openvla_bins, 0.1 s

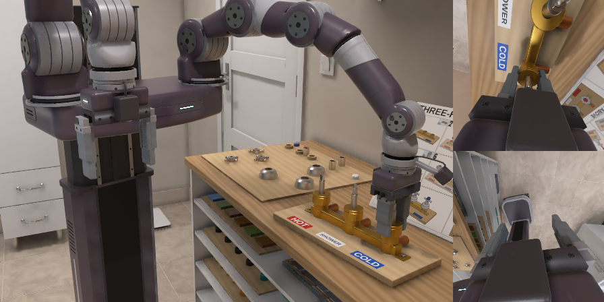R -173 19 744, 1 96 29, -77 19 -61, 94. L 336 153 933, 0 96 30, 82 -17 55, 41. Base. Camera 491, -1 -96 -29

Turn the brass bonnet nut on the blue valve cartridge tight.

128 128 128 128 128 128 255 128 128 128 128 131 129 3 128 128 128
